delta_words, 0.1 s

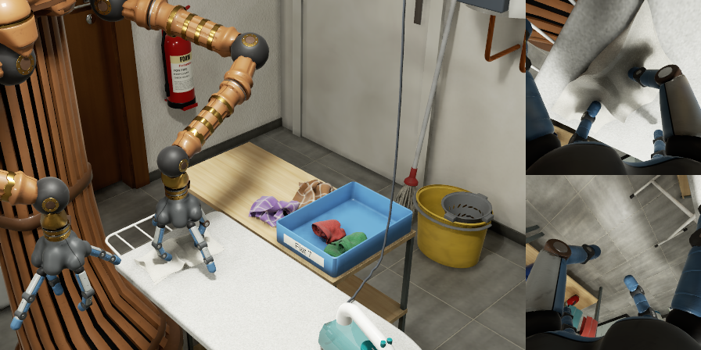R -478 1127 1329, 0 100 0, 78 0 -63, 66, tips 0 -43 179, 146 0 157, 0 43 179, -146 0 157. L -248 1225 1642, 1 100 1, 78 -2 63, 75, tips 0 47 182, 140 0 161, 1 -47 179, -140 0 161. Base. Camera 2124, -1 52 86, 100 2 0

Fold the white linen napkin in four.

R right 0 open 1t500501500i500500500m500500500r500500500 L left 1 down 7 tipleft 1 close 18t500492502i500500500m500502500r500500500 B500500500
